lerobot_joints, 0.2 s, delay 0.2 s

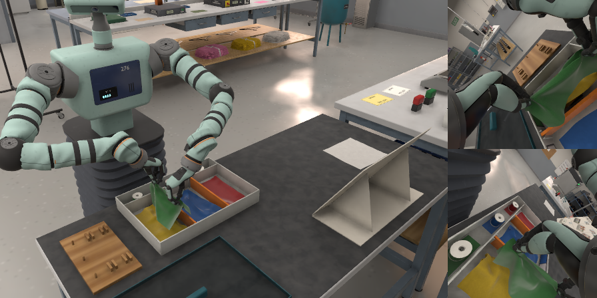R joints 59 50 -70 116 93 -56 -2, 358 -43 130, 0 1 -100, 2 100 1, 0, tips 12 42 104, 19 38 104, 4 45 107. L joints 72 25 -68 70 114 -64 -25, 497 -49 134, 0 0 -100, 2 100 0, 0, tips 13 -34 104, 17 -44 104, 3 -40 105. Torso joints 315. Base. Camera 1309 -543 856, -66 56 -50, 65 76 0
{"right_j1.pos": 58.9, "right_j2.pos": 50.3, "right_j3.pos": -70.3, "right_j4.pos": 116.1, "right_j5.pos": 93.0, "right_j6.pos": -56.3, "right_j7.pos": -1.7, "right_grip.pos": 0, "right_thumb_x.pos": 12.3, "right_thumb_y.pos": 41.5, "right_thumb_z.pos": 104.0, "right_index_x.pos": 19.5, "right_index_y.pos": 38.4, "right_index_z.pos": 104.2, "right_middle_x.pos": 4.5, "right_middle_y.pos": 44.7, "right_middle_z.pos": 107.2, "left_j1.pos": 71.7, "left_j2.pos": 24.5, "left_j3.pos": -68.2, "left_j4.pos": 69.7, "left_j5.pos": 113.7, "left_j6.pos": -64.3, "left_j7.pos": -24.9, "left_grip.pos": 0, "left_thumb_x.pos": 13.1, "left_thumb_y.pos": -34.5, "left_thumb_z.pos": 103.5, "left_index_x.pos": 16.8, "left_index_y.pos": -43.9, "left_index_z.pos": 104.0, "left_middle_x.pos": 3.1, "left_middle_y.pos": -40.1, "left_middle_z.pos": 104.8, "t1.pos": 315.1, "forward.pos": 0.0, "left.pos": 0.0, "turn_left.pos": 0.0}

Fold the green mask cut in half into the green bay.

{"right_j1.pos": 60.0, "right_j2.pos": 47.9, "right_j3.pos": -70.7, "right_j4.pos": 115.1, "right_j5.pos": 91.9, "right_j6.pos": -56.8, "right_j7.pos": 0.4, "right_grip.pos": 0, "right_thumb_x.pos": 14.7, "right_thumb_y.pos": 59.8, "right_thumb_z.pos": 96.4, "right_index_x.pos": 15.9, "right_index_y.pos": 28.8, "right_index_z.pos": 99.2, "right_middle_x.pos": 4.3, "right_middle_y.pos": 33.2, "right_middle_z.pos": 101.1, "left_j1.pos": 71.2, "left_j2.pos": 26.2, "left_j3.pos": -67.9, "left_j4.pos": 71.3, "left_j5.pos": 114.2, "left_j6.pos": -64.8, "left_j7.pos": -24.9, "left_grip.pos": 0, "left_thumb_x.pos": 14.5, "left_thumb_y.pos": -49.7, "left_thumb_z.pos": 97.1, "left_index_x.pos": 16.9, "left_index_y.pos": -36.1, "left_index_z.pos": 99.9, "left_middle_x.pos": 3.5, "left_middle_y.pos": -35.1, "left_middle_z.pos": 101.5, "t1.pos": 315.0, "forward.pos": 0.0, "left.pos": -0.2, "turn_left.pos": 0.0}
